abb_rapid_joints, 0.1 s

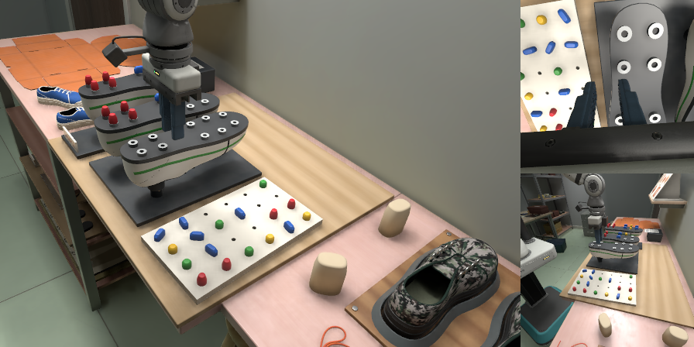R joints -26 24 99 0 58 9, 534 230 195, 0 0 -100, -29 96 0, 24. Torso joints 465. Camera 407 -384 558, 36 72 -59, 92 -39 9
MoveAbsJ [-25.8,23.8,98.9,0.2,57.5,9.1], vmax, fine, tool0;
g_MoveTo 23.7;
Set_torso [464.8];

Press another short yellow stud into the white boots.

MoveAbsJ [-22.2,22.6,106.4,0.0,51.3,5.6], vmax, fine, tool0;
